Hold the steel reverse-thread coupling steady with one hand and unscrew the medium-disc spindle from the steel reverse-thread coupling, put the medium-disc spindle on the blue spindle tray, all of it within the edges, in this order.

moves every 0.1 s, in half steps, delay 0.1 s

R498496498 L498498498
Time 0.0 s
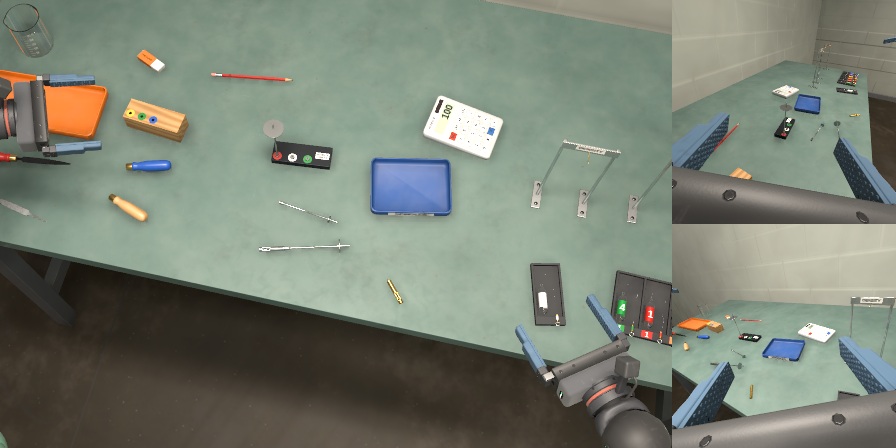C568 R590802338464521591592496538110e636899231 L405809431596520519516517403110e309883339

Le490488497
Le468466488
L498496496e455452479
Le455446479
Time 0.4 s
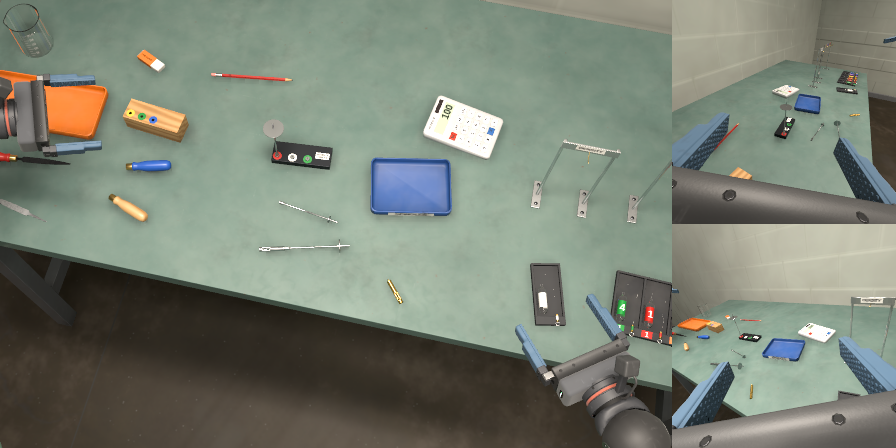C568 R590802339463521591592496538110e636898232 L405809431596520519516517403110e306880338

Le461448480
R498498498 L496498498e463450480
Le468446484
Le470448483
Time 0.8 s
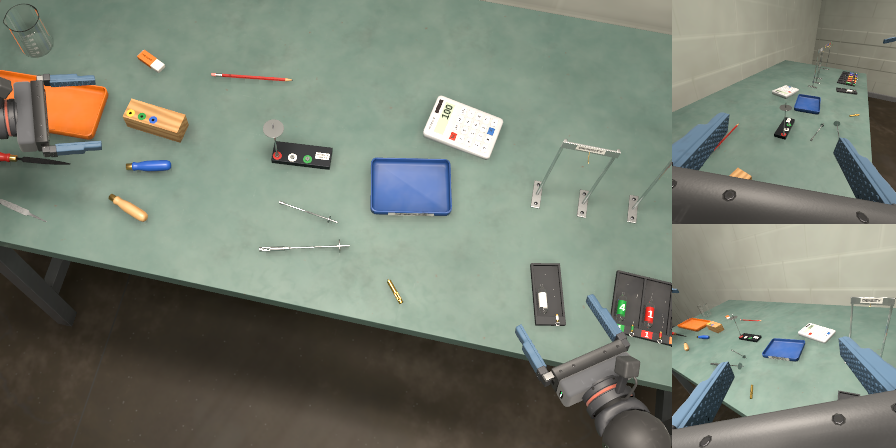C568 R590802338464521591592496538110e636898231 L405809431596520519516517403110e296868333

Le474446487
Le476450487
Le481452488
Le485452492
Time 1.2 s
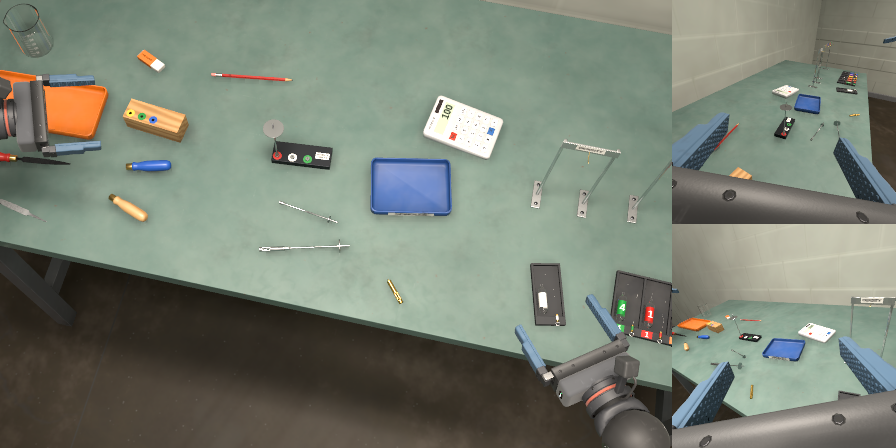C568 R590802338464521591592496538110e636898231 L405809431596520519516516403110e288854328

Le487458491
Le489458493
Le489454493
Le489456491
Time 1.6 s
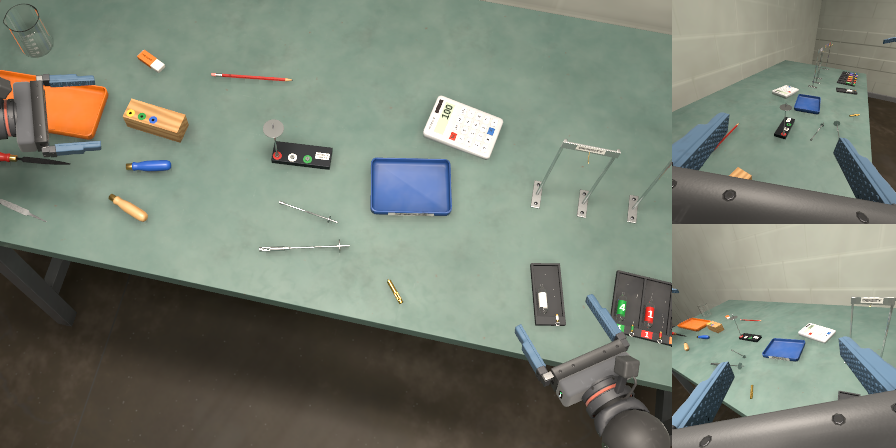C568 R590802339464521591592496538110e636898231 L405809431596520519516517403110e286847325

Le493460495
Le496462496
Le496460496
Le496462496
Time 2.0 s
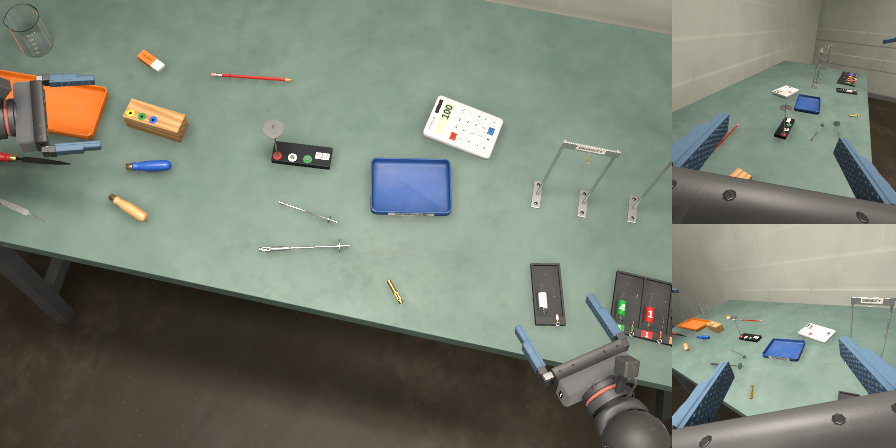C568 R590802338464521591592496538110e635899231 L405809431596520519515516403110e283835322

Re502496502 Le498462496
Le500464498
Le500466498
Le500462496
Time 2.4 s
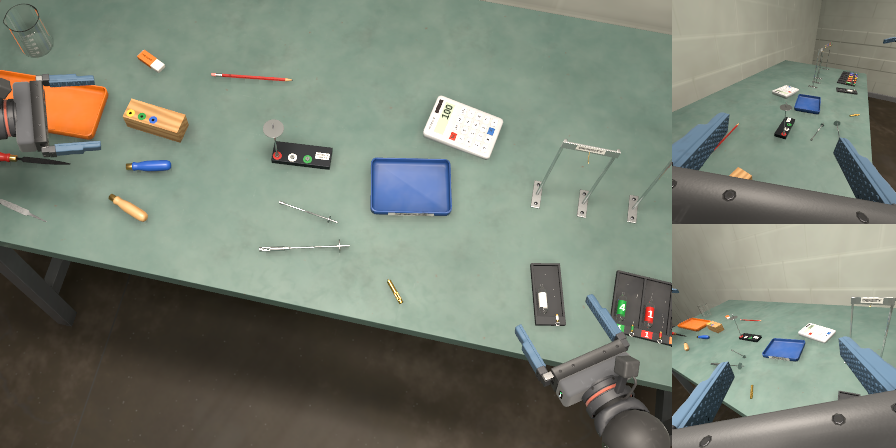C568 R590802338464521591592496538110e636899232 L405809431596520519516516403110e282829321

Le502460498
Le502462498
hold
Le502486502
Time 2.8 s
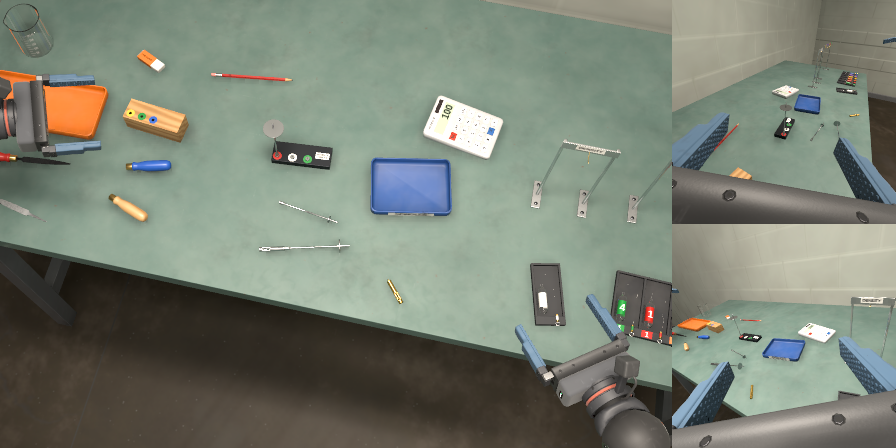C568 R590801339464521591592496538110e636898232 L405809431596520519516517403110e281821319

hold
hold
hold
R479498509494492499460 L519506488500500502460
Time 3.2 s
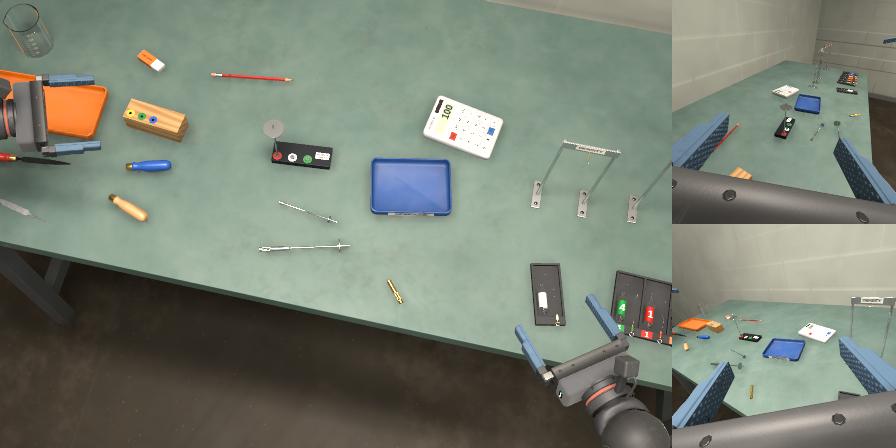C568 R590802339464521591592496538110e636898232 L405809431596520519516517403110e281819318

R456500521485482496460 L542514477499502506460e510516521
R431500534479472494460 L564524464497502508460e513518525
R417500544475466493460 L578532459495502511460
R407498547477462493463 L587536454495502513474
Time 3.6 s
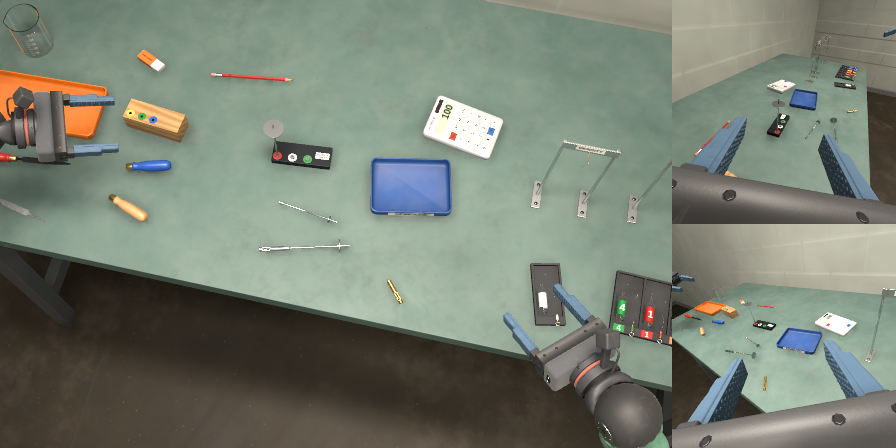C568 R579802344452532581586499552070e641888233 L415813426595524518514516402066e282821320

R407498545483462496500 L587538452495502513500
R409500547492466501500e535360508 L585540452493502513500e526472533
R409500547498470504500 L583540454494502515500
R409504547507474509500 L583540454496502515500
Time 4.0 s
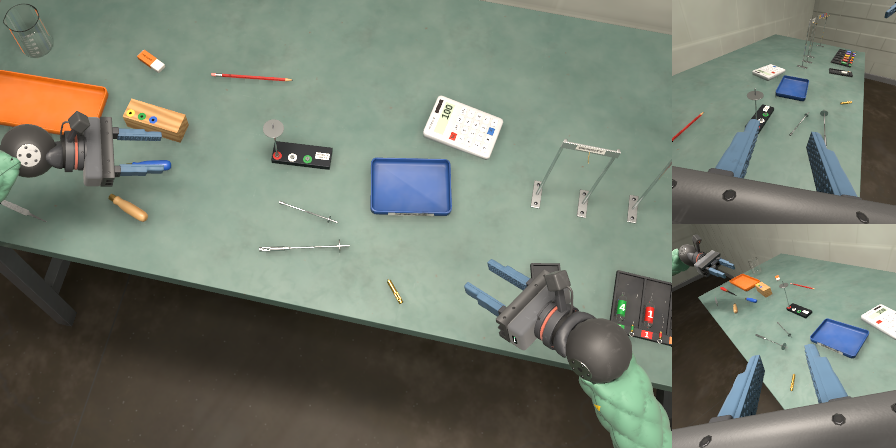C568 R560803355434541563570503572043e651859236 L433822417593534515511513401050e286817326

R409508547514476515500 L581544454496502515500
R420514541516482518500 L572544459494502515500
R428514537516486518500 L566542462494502515500e541462542
R439516531514490516500 L554538465495502513500e543460537
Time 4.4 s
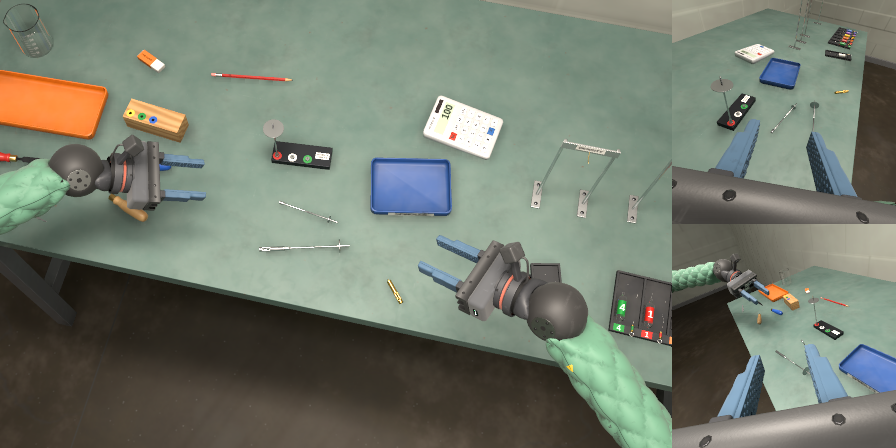C568 R543805365421529554557503582043e653831236 L450832408589544512508510401050e293809334

R449516526512494513500e489392523 L545532471497502510500
R458518519509496511500e490436533 L536528478497502508500
R460516519509496509500e493458541 L534524480497502508500
R460518519507494507500e494472551 L534528478495502511500
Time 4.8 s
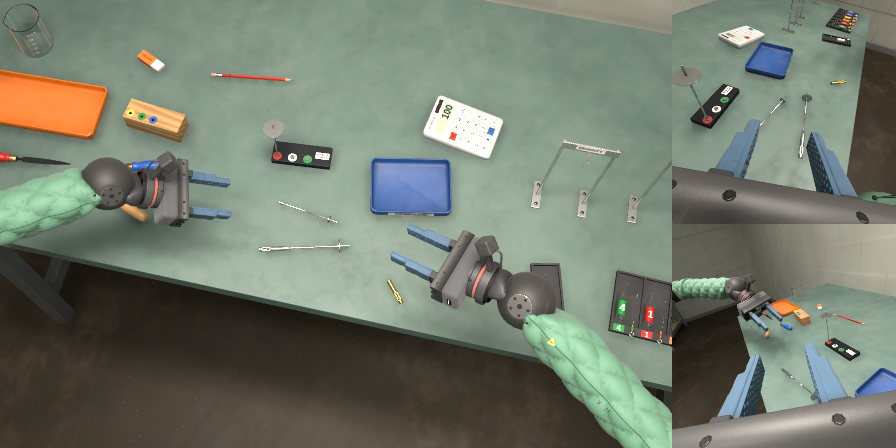C568 R532810371416518552553502585043e651809239 L460839403585551509506508400050e300802339

R458522519505494505500e492468555 L536534478495502511500
R454528519505494505500e489470564 L541538475495502513500
R452530520502492504500e488476570 L539542473495502513500
R448538522502492500500e483472578 L543550471496502515500
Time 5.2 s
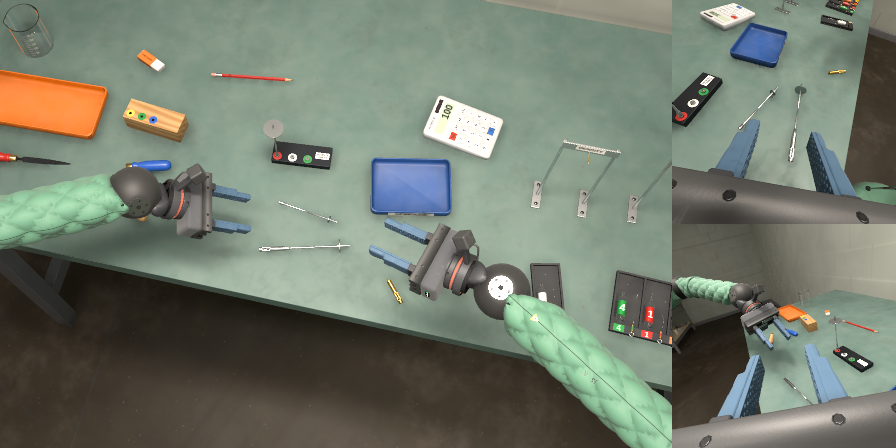C568 R523815376413513548549501587043e650803249 L469847398581558506504505400050e308796345

R444542525500490496500e482472585 L545556473494502517500
R452538520500492496500e481472575 L537552476494502517500
R465530514500494496500e483482560 L524538483495502513500
R479514507 L511520489
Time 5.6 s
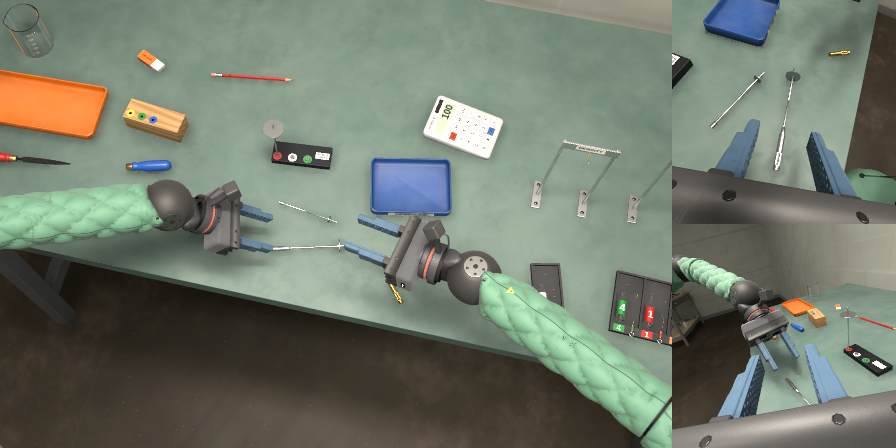C568 R513825382410515542542500591043e646796266 L478859393573568502502500400050e322787353

L501504494500500502500
L498498496500500502500
hold
hold
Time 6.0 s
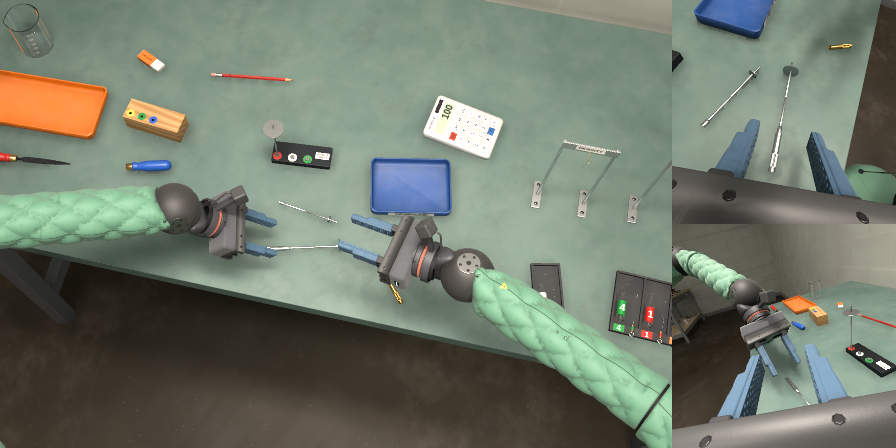C568 R512825382410515542542500591043e645796268 L478860392572569502502500400050e323786353

hold
hold
R498494496 L496496496
L496494496
R498494496
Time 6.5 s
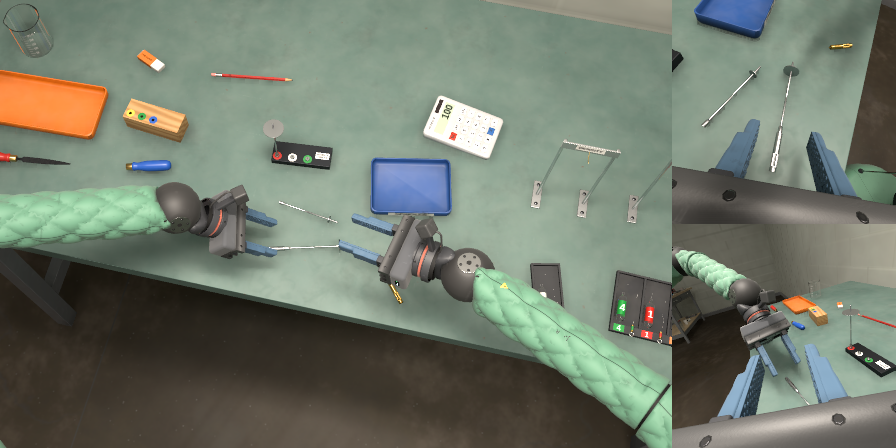C568 R512825382410515542542500591043e645796267 L478860393572569502502500400050e323786353

hold
hold
L502514498500500504474
L504530500499500510500
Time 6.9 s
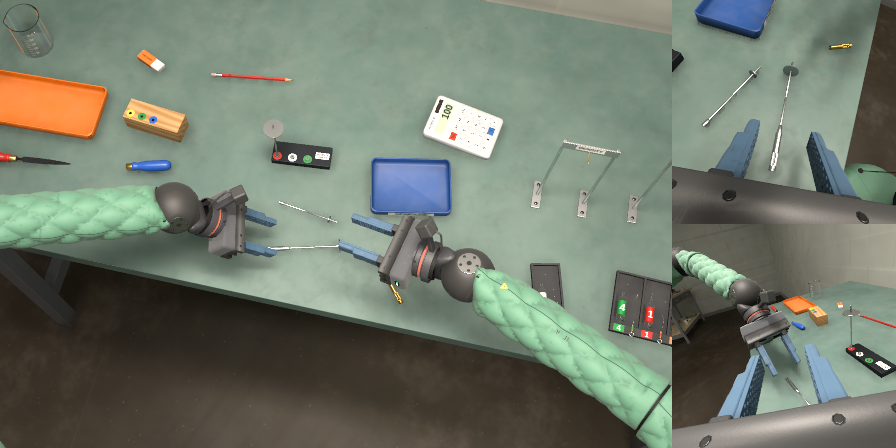C568 R512825382410515542542500591043e645796267 L478861393571570502502500400050e324785354

L506540499500500516500
L504544500500500516500
L502538498501500510500
L498530498500500504500
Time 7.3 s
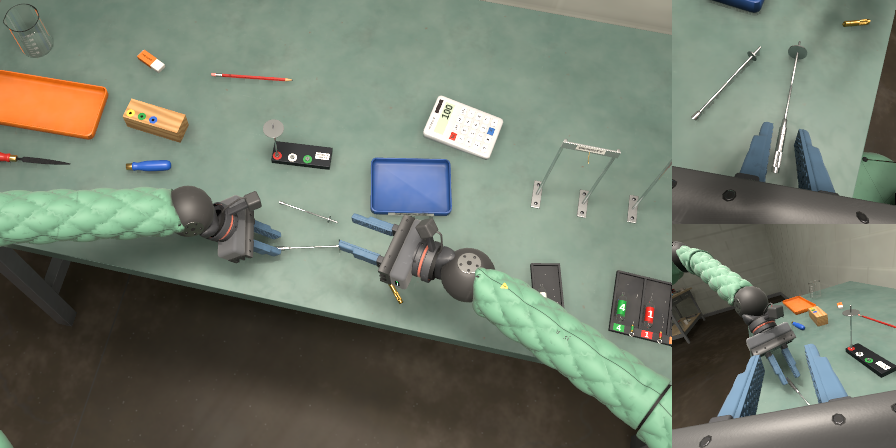C568 R512825382410515542542500591043e645796267 L480869393565576501502500400024e330782356

L496516498500500502500
L498510498
hold
hold
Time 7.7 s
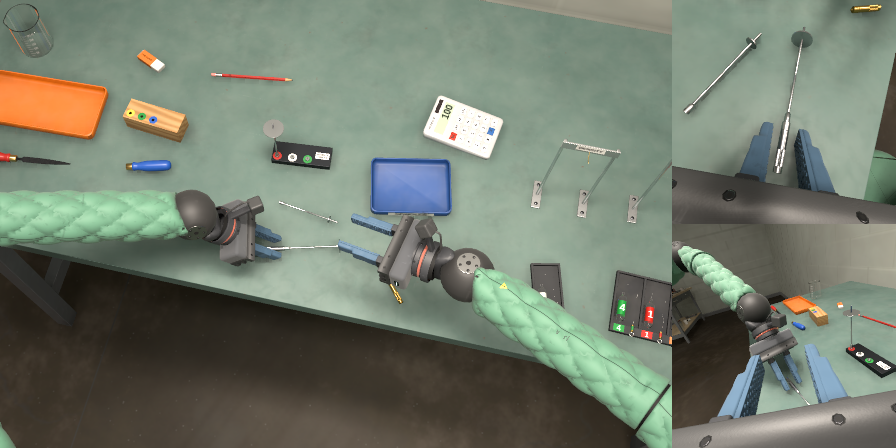C568 R512825382410515542542500591043e645796267 L479873393564577501502500400024e332783358

hold
L498498498500500500476
hold
hold
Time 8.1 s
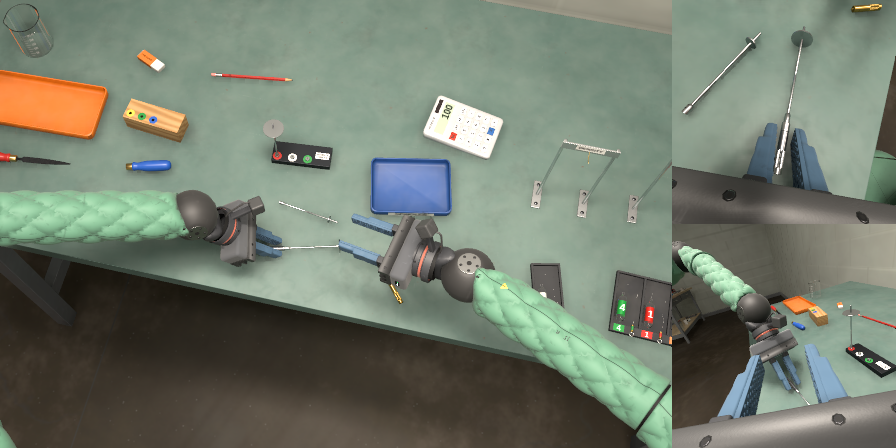C568 R512825382410515542542500591043e645796267 L479873393563577501502500400008e332783358

hold
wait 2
R498496496513496494500 L498484498
R498496496527494487500 L498468498500502500500
R498498498534494484500 L498446500500506498500
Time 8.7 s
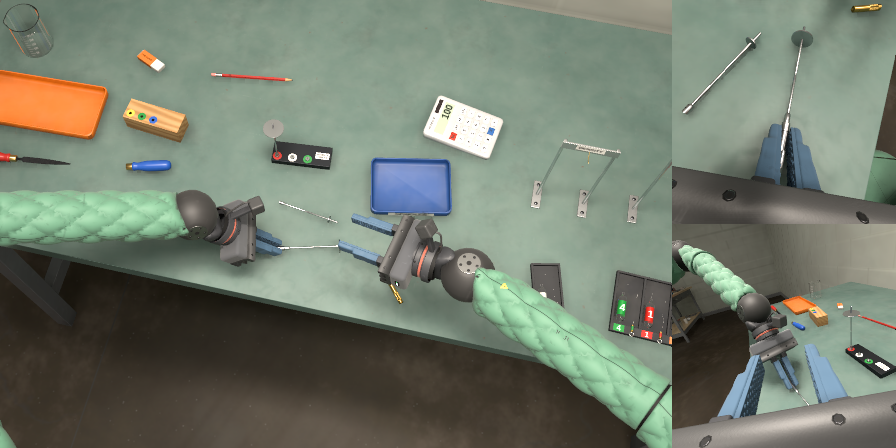C568 R511825382410515541541496591043e646797268 L479873393563577501502500400008e332783358

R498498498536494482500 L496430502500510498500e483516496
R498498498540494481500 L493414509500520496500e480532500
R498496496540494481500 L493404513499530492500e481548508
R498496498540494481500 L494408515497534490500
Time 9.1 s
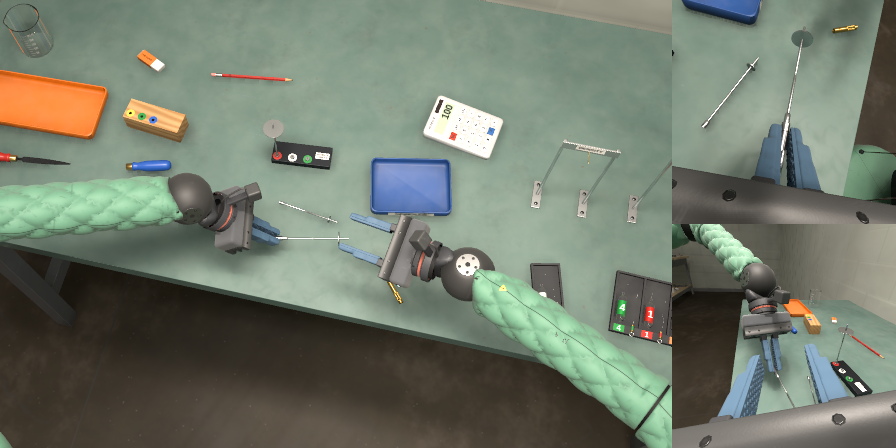C568 R511825382410515542535467588043e646800268 L479859394564577496494500400008e328784356

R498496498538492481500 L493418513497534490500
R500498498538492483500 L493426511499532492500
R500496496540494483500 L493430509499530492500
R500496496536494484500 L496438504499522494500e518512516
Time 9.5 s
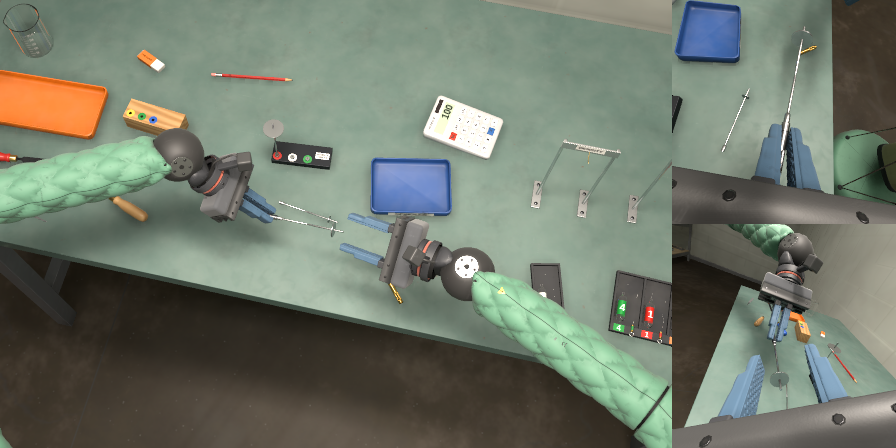C568 R511825382410515541524439576043e647803268 L478841397566573479470500405008e326793358

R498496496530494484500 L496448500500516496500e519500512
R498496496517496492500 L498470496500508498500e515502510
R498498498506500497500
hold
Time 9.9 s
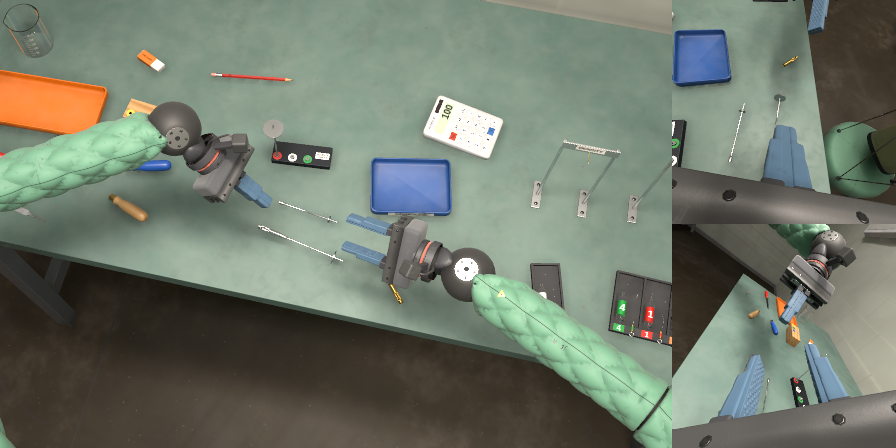C568 R512825382410515541515422561043e648806268 L477831398564571471458500409000e327793359

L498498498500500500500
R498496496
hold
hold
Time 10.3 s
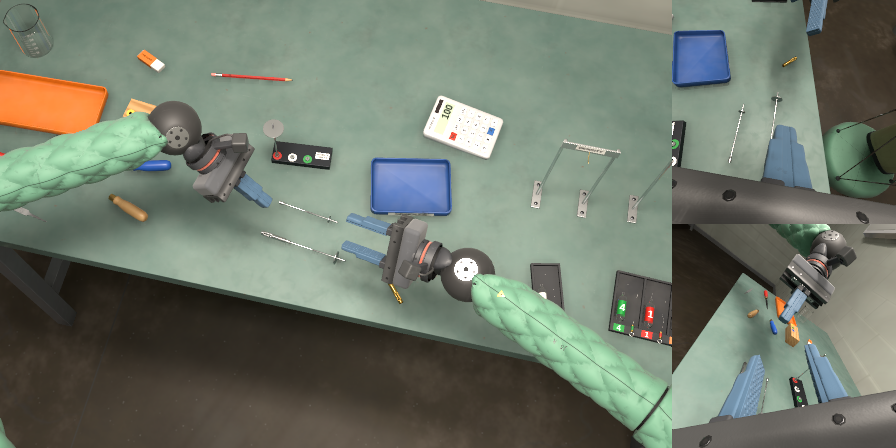C568 R512825382410515542515422561043e648806268 L477832398564571470458500409000e328793359

R498498498
L498500498500500500540
L498516498500498498540
L498536500500498498540
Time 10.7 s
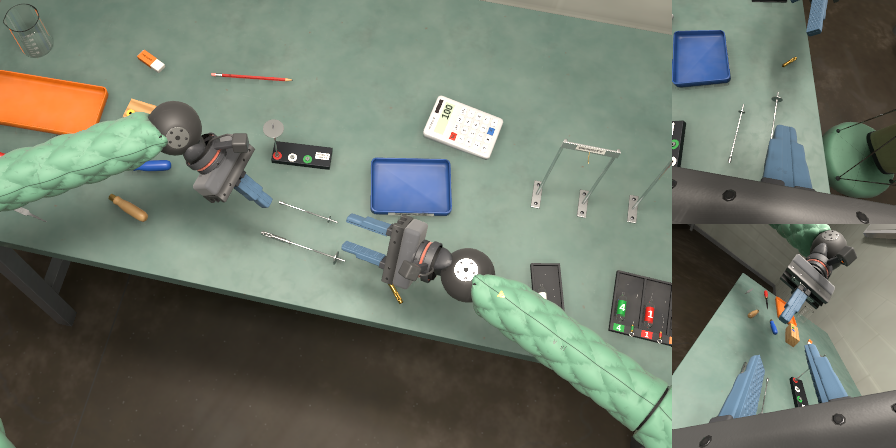C568 R512825382410515542515422561043e648806268 L477832398564571470458500409010e327794359

R498496498 L498560502500496498529
L500580502500496498500e506540515
L500584502498494498500e499542512
L498580500498494498500e501540512
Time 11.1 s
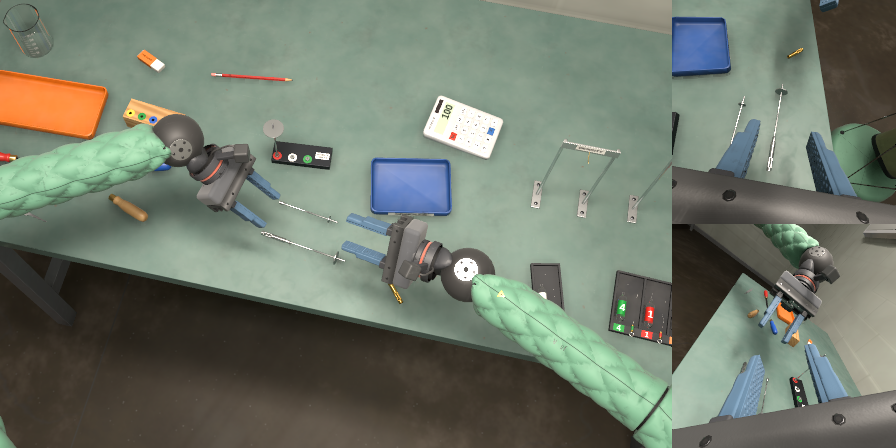C568 R512825382410515542515422561043e648806268 L478846399566569472461500408050e326801361

L498562498500496498500
L498548498500498498500
L498526500
hold
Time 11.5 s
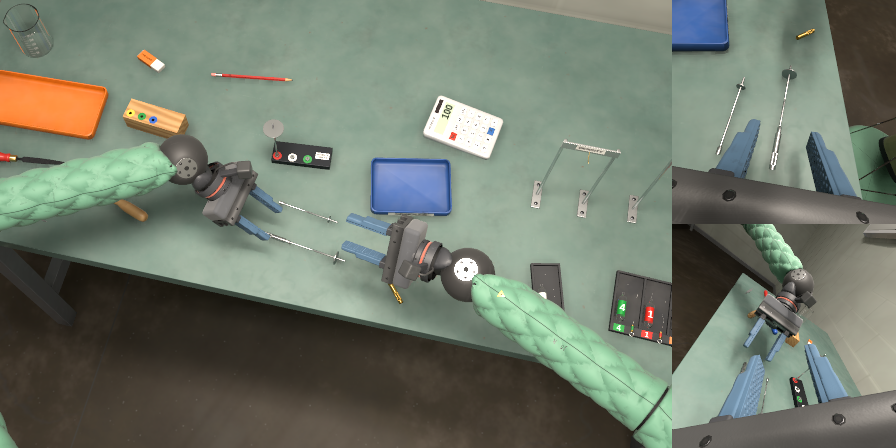C568 R512825382410515542515422561043e648806268 L478859399568568473463500407050e326807362

hold
hold
hold
L504512496502500504474
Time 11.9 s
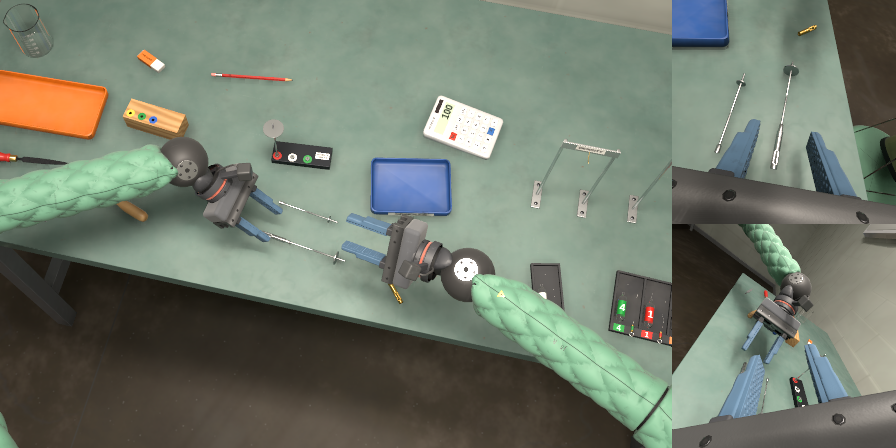C568 R512825382410515542515422561043e648806268 L478860399568568473463500407050e326807362

L507530493505500509500
L509542493506500513500
L505546495506500515500e534484516
L502540496505500511500
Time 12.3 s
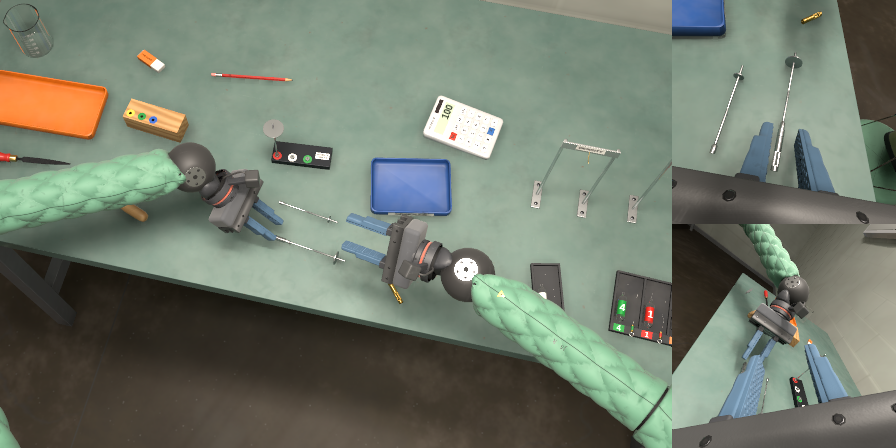C568 R512825382410515542515422561043e648806268 L479865398564573475463500407024e329805364

L500530496
L498520498
L498510498
L498502498
